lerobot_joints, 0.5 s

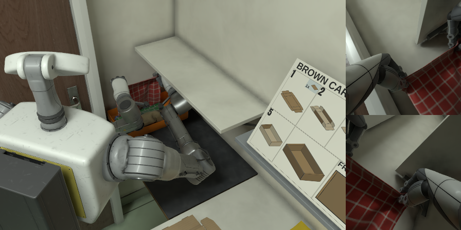R joints 39 20 -39 78 12 11 29, 789 18 232, 63 67 -38, 26 28 92, 0, tips 17 41 135, 26 54 136, 6 52 136, -11 51 131. L joints 30 8 -44 97 -65 -98 70, 644 143 231, 60 53 -60, -45 -40 -80, 0, tips 17 -42 135, 25 -53 135, 7 -53 136, -11 -51 132. Torso joints 736. Base. Camera -462 -523 1108, 72 27 -64, 34 -94 -1
{"right_j1.pos": 38.7, "right_j2.pos": 19.9, "right_j3.pos": -39.1, "right_j4.pos": 77.5, "right_j5.pos": 11.5, "right_j6.pos": 10.8, "right_j7.pos": 28.7, "right_grip.pos": 0, "right_thumb_x.pos": 16.8, "right_thumb_y.pos": 40.5, "right_thumb_z.pos": 135.3, "right_index_x.pos": 25.8, "right_index_y.pos": 53.9, "right_index_z.pos": 135.7, "right_middle_x.pos": 6.4, "right_middle_y.pos": 52.2, "right_middle_z.pos": 135.8, "right_ring_x.pos": -11.3, "right_ring_y.pos": 51.3, "right_ring_z.pos": 131.1, "left_j1.pos": 29.9, "left_j2.pos": 7.7, "left_j3.pos": -43.8, "left_j4.pos": 96.7, "left_j5.pos": -65.2, "left_j6.pos": -98.2, "left_j7.pos": 70.3, "left_grip.pos": 0, "left_thumb_x.pos": 17.1, "left_thumb_y.pos": -42.1, "left_thumb_z.pos": 134.9, "left_index_x.pos": 24.9, "left_index_y.pos": -53.3, "left_index_z.pos": 135.5, "left_middle_x.pos": 7.3, "left_middle_y.pos": -52.7, "left_middle_z.pos": 136.5, "left_ring_x.pos": -11.3, "left_ring_y.pos": -51.5, "left_ring_z.pos": 131.6, "t1.pos": 736.4, "forward.pos": 0.0, "left.pos": 0.0, "turn_left.pos": 0.0}

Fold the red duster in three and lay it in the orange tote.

{"right_j1.pos": 38.3, "right_j2.pos": 22.2, "right_j3.pos": -40.4, "right_j4.pos": 79.7, "right_j5.pos": 11.6, "right_j6.pos": 8.8, "right_j7.pos": 30.3, "right_grip.pos": 0, "right_thumb_x.pos": 18.7, "right_thumb_y.pos": 58.8, "right_thumb_z.pos": 128.9, "right_index_x.pos": 22.5, "right_index_y.pos": 42.9, "right_index_z.pos": 131.2, "right_middle_x.pos": 5.7, "right_middle_y.pos": 46.2, "right_middle_z.pos": 132.6, "right_ring_x.pos": -11.3, "right_ring_y.pos": 51.0, "right_ring_z.pos": 130.8, "left_j1.pos": 29.4, "left_j2.pos": 6.5, "left_j3.pos": -44.3, "left_j4.pos": 96.7, "left_j5.pos": -65.4, "left_j6.pos": -99.0, "left_j7.pos": 70.1, "left_grip.pos": 0, "left_thumb_x.pos": 19.0, "left_thumb_y.pos": -58.5, "left_thumb_z.pos": 129.0, "left_index_x.pos": 22.7, "left_index_y.pos": -44.8, "left_index_z.pos": 132.2, "left_middle_x.pos": 6.3, "left_middle_y.pos": -46.9, "left_middle_z.pos": 133.4, "left_ring_x.pos": -11.4, "left_ring_y.pos": -51.4, "left_ring_z.pos": 131.6, "t1.pos": 736.4, "forward.pos": 0.0, "left.pos": 0.0, "turn_left.pos": 0.0}
